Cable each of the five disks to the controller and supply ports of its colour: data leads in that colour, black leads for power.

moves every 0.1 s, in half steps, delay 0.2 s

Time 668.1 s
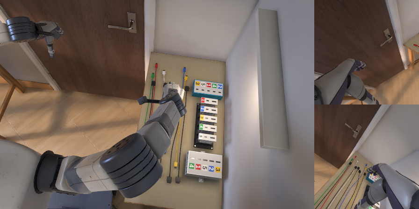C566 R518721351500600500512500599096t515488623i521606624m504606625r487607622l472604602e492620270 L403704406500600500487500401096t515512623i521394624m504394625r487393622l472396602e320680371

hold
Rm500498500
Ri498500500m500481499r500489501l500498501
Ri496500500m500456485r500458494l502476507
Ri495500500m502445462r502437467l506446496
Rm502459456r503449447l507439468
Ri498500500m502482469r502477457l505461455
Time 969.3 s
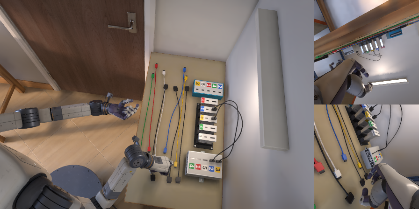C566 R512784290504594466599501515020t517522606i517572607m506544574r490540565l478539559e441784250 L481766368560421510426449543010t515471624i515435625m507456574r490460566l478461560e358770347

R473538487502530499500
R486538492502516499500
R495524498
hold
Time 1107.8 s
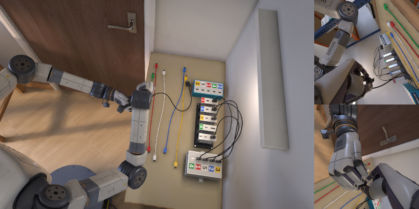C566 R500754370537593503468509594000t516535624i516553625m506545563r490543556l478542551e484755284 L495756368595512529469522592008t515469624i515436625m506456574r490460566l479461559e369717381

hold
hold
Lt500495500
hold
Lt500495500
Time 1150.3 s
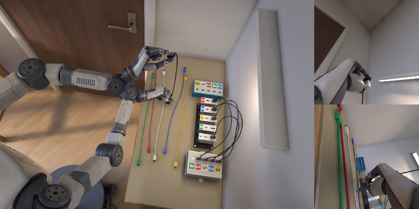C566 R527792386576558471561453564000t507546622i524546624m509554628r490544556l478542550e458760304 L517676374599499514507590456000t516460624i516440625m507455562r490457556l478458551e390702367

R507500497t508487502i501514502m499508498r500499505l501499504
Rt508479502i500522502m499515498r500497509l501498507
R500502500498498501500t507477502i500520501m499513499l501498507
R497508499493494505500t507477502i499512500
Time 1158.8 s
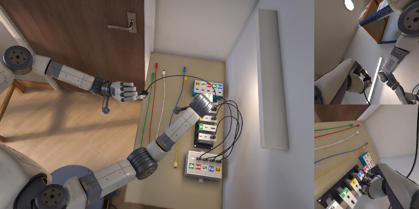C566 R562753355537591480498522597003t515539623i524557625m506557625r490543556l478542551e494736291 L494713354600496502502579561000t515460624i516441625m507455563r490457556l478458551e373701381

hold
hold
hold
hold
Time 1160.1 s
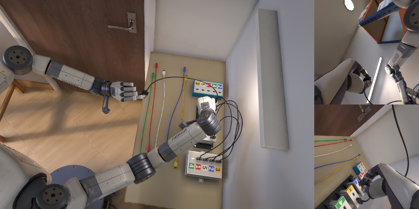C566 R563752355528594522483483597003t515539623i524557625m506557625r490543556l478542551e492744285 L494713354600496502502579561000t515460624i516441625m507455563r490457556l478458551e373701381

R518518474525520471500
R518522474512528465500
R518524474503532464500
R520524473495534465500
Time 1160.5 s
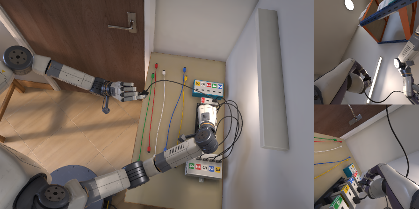C566 R567754351544581539486464592003t515539623i524557625m506557625r490543556l478542551e483757280 L494713354600496502502579561000t515460624i516441625m507455563r490457556l478458551e373701381

R521526472491532467500
R523524476481526473500
R524524478469522482500e491506505
R520518486464512495500e511486513
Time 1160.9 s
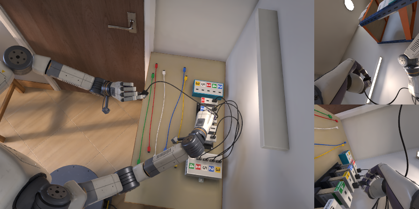C566 R572759345568569523499469595003t515539623i524557625m506557625r490543556l478542551e475765277 L494713354600496502502579561000t515460624i516441625m507455563r490457556l478458551e373701381

R513516490465504505500e523476515
R510516494472500506500
R507516495482500505500
R501512497491500504500
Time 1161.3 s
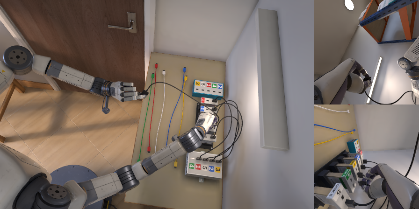C566 R575762341571570502505492600003t515539623i524557625m506557625r490543556l478542551e479762280 L494713354600496502502579561000t515460624i516441625m507455563r490457556l478458551e373701381

hold
R500500500
hold
hold
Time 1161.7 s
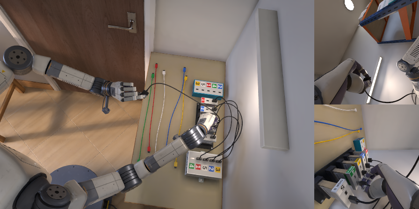C566 R576765340570571498506498600003t515539623i524557625m506557625r490543556l478542551e479761280 L494713354600496502502579561000t515460624i516441625m507455563r490457556l478458551e373701381

R501502502498500501500
R503504501
R503506501 Lt500492498
R500506500
R500506500
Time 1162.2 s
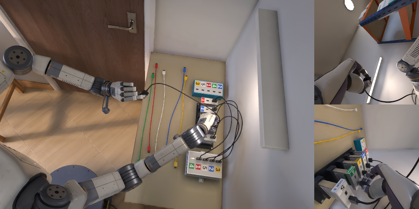C566 R576765340570572497506499600003t515539623i524557625m506557625r490543556l478542551e480761280 L494713354600496502502579561000t515460624i516441625m507455563r490457556l478458551e373701381

R500506500
R500506500
R500510500
R500514500
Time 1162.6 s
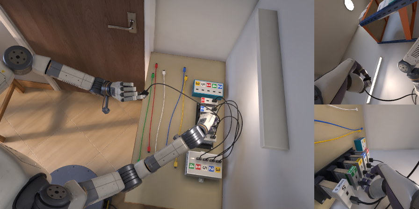C566 R576766340570571497506499600003t515539623i524557625m506557625r490543556l478542551e480761280 L494713354600496502502579561000t515460624i516441625m507455563r490457556l478458551e373701381

R502516499499500503500
hold
hold
hold
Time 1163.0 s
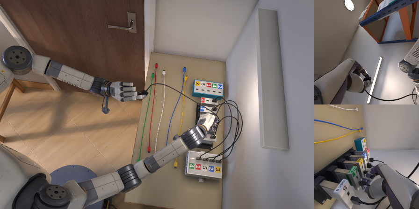C566 R576767340570571497506498600003t514539623i524557625m506557625r490543556l478542551e479761280 L493713354600496502502579561000t515460624i516441625m507455563r490457556l478458551e373701381

hold
hold
R501514497t506534482i496483492m499482491
Rt506536480i496482492m499481490
R502516499t506536479i497481491
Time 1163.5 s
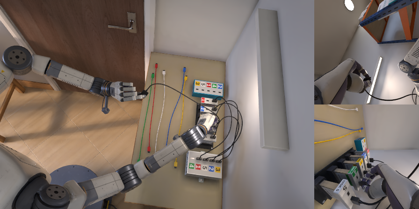C566 R576767340570572497506498600003t514539623i523557625m506557625r490543556l478542551e479761279 L493713354600496502502579561000t515460624i516441625m507455563r490457556l478458551e373701381

R504518499
R503526497
R504538494m500480489
R505550492t507536479
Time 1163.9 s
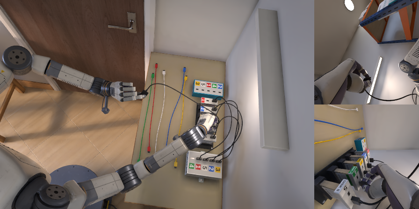C566 R576767340570571498506498600002t514540623i524557625m505557625r490543556l478542551e479762279 L493713354600496502502579561000t515460624i516441625m507455563r490457556l478458551e373701381

R507560491 L507504502500500500500
R508570488
R508570488 Lt500491497
R508572488
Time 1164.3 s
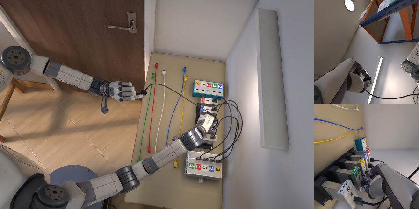C566 R576768340572570499505496600002t514540623i524557624m506557625r490543556l478542551e478763278 L492713354600495502502579562000t515460624i516441625m507455563r490457556l478458551e373701381

L513506501
hold
R509568490
R510556492
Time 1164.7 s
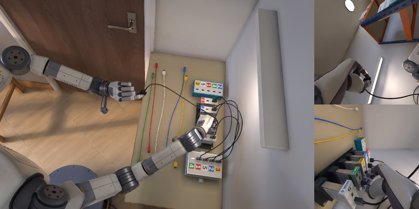C566 R576768340572569500505494600002t513540623i523557624m506557625r490543556l478542551e478763278 L492713354600495502503579562000t515460624i516441625m507455563r490457556l478458551e373701381

R509540495
R507528495
R506518498
R506514498
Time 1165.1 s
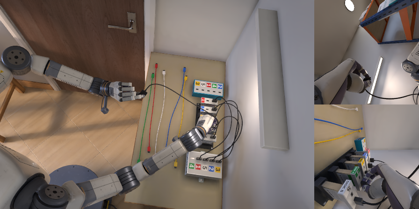C566 R576768340571571499505496600002t514540623i524557624m506557625r490543556l478542551e479763278 L493713354600496502502579561000t515460624i516441625m507455563r490457556l478458551e373701381

R504510499
Re498498505
hold
hold
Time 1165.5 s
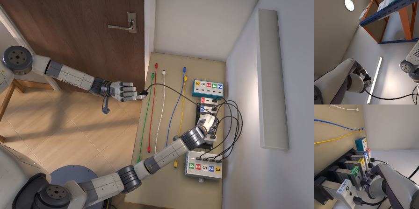C566 R576768340570572498505498600002t515540623i524557625m506557625r490543556l478542551e479762279 L493713354600496502502579561000t515460624i516441625m507455563r490457556l478458551e373701381

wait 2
R502504499t505533483i496483493m499482491 Lt501489496i501509497
R501498502500500500500t504530485i496484494m499483492
Rt504529486i496485494m499484492 Lt502488496i502510497
R500500500t504528487
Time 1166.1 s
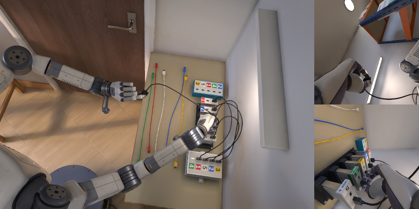C566 R576768340569572497506498600003t515539623i524557625m506557625r490543556l478542551e479762279 L494713354600496502502579561000t515460624i516440625m507455563r490457556l478458551e373701381

Rt503520491i499491496m499490494r500499502l501499501 Lt501489496
Rt501503498i500500499m501500498r500499504l501499502
Rt501492501i501507500m501507500r500496507l501498507
Rt500490501i500507500m501508500r500498508 L500500500
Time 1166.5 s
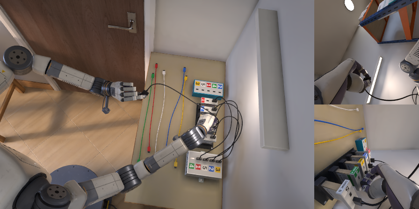C566 R576768340570572497505498600004t515538623i523558625m505557625r490542558l479541552e479762279 L494713354600496502502579561000t515459624i516440625m507455563r490457556l478458551e373701381

Rt500489501i501506501m500507501l500499505
Rt500495501i500502501m500503501l500500503
Rt500499500l500499502
R498500501r500500501
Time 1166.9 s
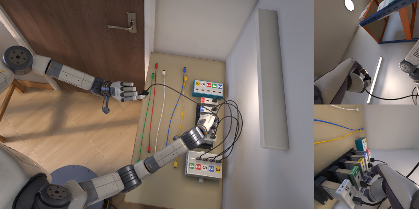C566 R576768340570572497506498600023t515528624i524565626m506565625r490540565l479539559e479762279 L494713354600496502502579561000t515459624i516440625m507455563r490457556l478458551e373701381

R485496499
R466492496
R445486491
R431480484l500500499 L500502500
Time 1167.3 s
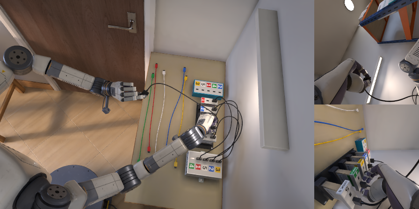C566 R573767340570572497506498600021t515529624i524565626m506565626r490540566l479539560e477763279 L494713354600496502502579561000t515459624i516440625m507455563r490457556l478458551e373701381

R419478467e453540479 L498510501506496498500
R411480453e448544471 L495522504513494495500
R407484442498496501500e448542460 L491540510524488491500
R405486444499490503500t500495500i500505499m500504499e453536456 L489558515534482487500
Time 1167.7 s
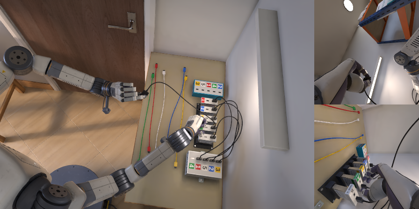C566 R558763335570571498505498600021t515529624i523565626m506565626r490540566l479539559e468771274 L493715354600494504502576565000t515459624i516440625m507455563r490457556l478458551e373702381

R405488466498480505500e464526463 L488572513543476483500e489562500
R403488493496470506500i500504500e476516473 L488580513547474484500
R404490518494464507500t500499500m500501500e489508487 L487580516551472482500
R408490534494460507500e495502498 L488576513553472482500
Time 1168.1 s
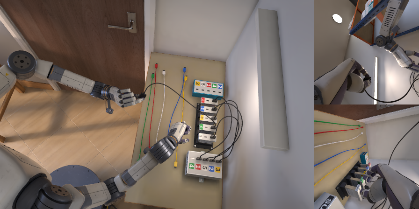C566 R538760328568573506493499600030t515524624i523569625m506569625r490540566l479539559e460777267 L491728357597481515498556583000t515459624i516440625m507455563r490457556l478458551e371712381

R411490541495458508500e499498509 L490574508553472482500
R413486540497458510500e504496509 L494570507553472482500
R413480536502462512500e517494493 L495566504551470482500
R411472530508464514500e515494494 L494562500553470482500
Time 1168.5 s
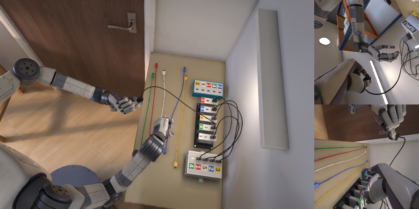C566 R519758336561576521466501594030t515524624i524570626m506569625r490540566l479539559e460777267 L489742360589461523486524596000t515459624i516440625m507455563r490457556l478458551e372722378

R410466518512468519500e501498508 L495556498551470482500t502490496
R410458511517472521500e496502506 L498554494553470482500
R412456506522476524500e496504495 L499548492551468482500
R420460503523478525500e496506484 L501542487550470485500
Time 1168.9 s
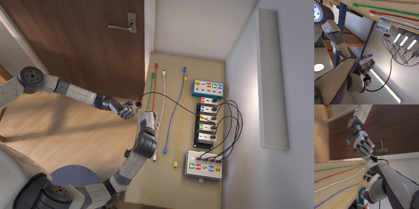C566 R501751341546580539446490584030t515524624i524570626m506569625r490540566l479539559e461777267 L487753360577441523466492594000t515459624i516440625m507455563r490457556l478458551e373731374

R434478513522482524500e488508481 L503534486544472485500e499542477
R451500523518486519500e478510483 L503526486538476487500e494546474
R474518527511492513500e486508480 L502518489529482491500e489542478
R492524524e501502474 L502512493519488495500e490532485
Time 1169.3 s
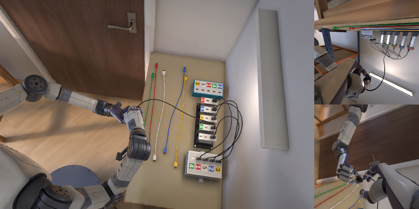C566 R486747344528578556439470573030t515524624i524570626m506569625r490540566l479539559e458778264 L487760357566427516447470579000t515459624i516440625m507455563r490457556l478458551e373740369

R501518514e509500479 L500506496510494498500e495520491
hold
hold
hold
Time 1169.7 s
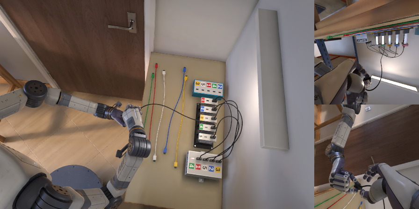C566 R485750348525578558439466572030t515524624i524570626m506569625r490540566l479539559e459779260 L487761355563424513442464573000t515459624i516440625m507455563r490457556l478458551e371745367

hold
R504510505499498498500
R506520510499494498500
R507526517497494499500
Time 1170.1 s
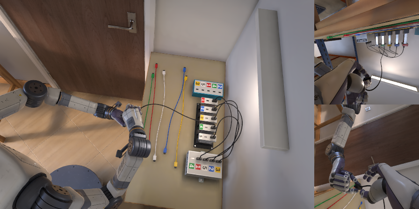C566 R485750348525578558439467572030t515524624i524570626m506569625r490540566l479539559e459779260 L487761355563424513442464573000t515459624i516440625m507455563r490457556l478458551e371745367

R508528521497496499500t500505500i500494500m500496500
R507524519
R505518513499498498500t500505500i500495500m500496500
R502510506i500498499m500499500
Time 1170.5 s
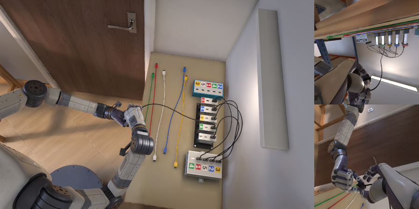C566 R487756352524578557436468570023t515528624i524565626m506566625r490540566l479539559e459778260 L487761355564424513442464573000t515459624i516440625m507455563r490457556l478458551e371745367

Rt501510497i499494498m500495498r500500498l500501499
Rt500503499i500497499m500498499r500500499l500501500
Rt501510497i499495499m500495499r500500497l500501498
Rt499494502i501499502m500498502r500500501l501500501
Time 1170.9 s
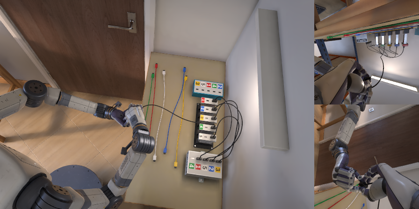C566 R487757352524578557435469570011t516535623i523560624m506562624r490540565l478539559e459778260 L487761355563424513442464573000t515459624i516440625m507455563r490457556l478458551e371745367

Ri501499501
Ri501498501m500497501
Ri500494500m500495500
Rm500494500
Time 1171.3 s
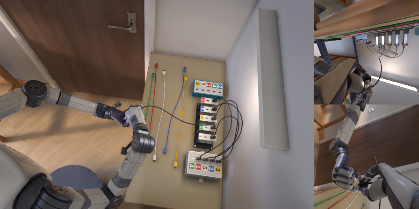C566 R487757352524578557435469570015t515530625i524559626m506561626r490540566l479539560e459778260 L487761355564424513442464573000t516459623i516440625m507455563r490457556l478458551e371745367

Ri500493499m500493499 Lt502488496i502514495
Ri500498499m500493499 Lt502486495i502517494
Rm500492499 Lt502484494i503520492
Rm500492499 L501498502t502482492i503523490
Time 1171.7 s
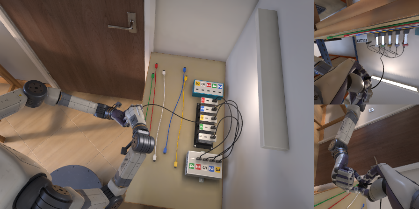C566 R487757352524578558435469570011t515529625i525553626m506557627r490540566l479539560e459778260 L487761355564424513442464573000t516457623i516439625m507455563r490457556l478458551e371745367

Rm500491498 Lt502481491i504526489
Rt501508498i499497499m499493496 Lt502480490i505527488
Rt502519494i498492497m499489493r500500497l500500498 L499496503499498498500i505526488
Rt503527490i497488495m498485490l500500497
